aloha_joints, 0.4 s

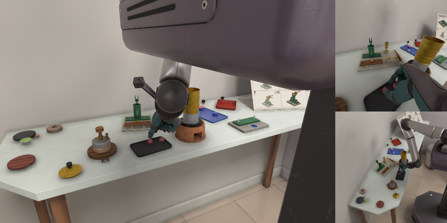R joints 15 91 17 118 13 -78 29, 426 26 48, 39 31 -87, 65 -76 2, 9, tips 15 29 125, 16 64 125, 6 43 74, -10 40 66, -21 39 60. Torso joints 880. Base. Camera -145 239 352, 85 -39 -36, -42 -91 0
[0.254, 1.581, 0.291, 2.055, 0.224, -1.355, 0.503, 0.10, 0.015, 0.029, 0.125, 0.016, 0.064, 0.125, 0.006, 0.043, 0.074, -0.010, 0.040, 0.066, -0.021, 0.039, 0.060, 0.880, 0.000, 0.000, 0.000]

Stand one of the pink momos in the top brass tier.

[0.232, 1.635, 0.297, 1.976, 0.234, -1.335, 0.495, 0.10, 0.015, 0.029, 0.125, 0.016, 0.064, 0.126, 0.006, 0.043, 0.074, -0.010, 0.040, 0.066, -0.021, 0.039, 0.060, 0.881, 0.000, 0.000, 0.000]
